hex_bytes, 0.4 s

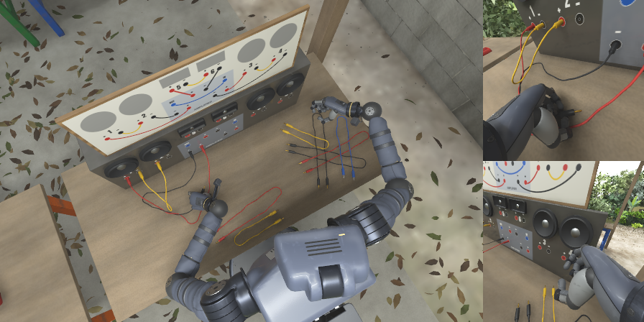R 305 1151 542, -57 81 -14, -62 -31 72, 11, tips 17 29 106, 18 65 108, 6 43 74, -10 40 66, -22 40 59. L -187 1357 249, 4 94 34, 99 0 -12, 9, tips 17 -30 107, 18 -64 108, 6 -44 72, -10 -41 63, -21 -39 57. Base. Camera 1355, 0 96 29, 100 0 0

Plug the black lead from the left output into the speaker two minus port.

800800800800800800E2D8008008008008008008008008008008008008008008008267FB72B800800800DEB8047FE7EF8028128018007FE8088028008227FA80280D800800800
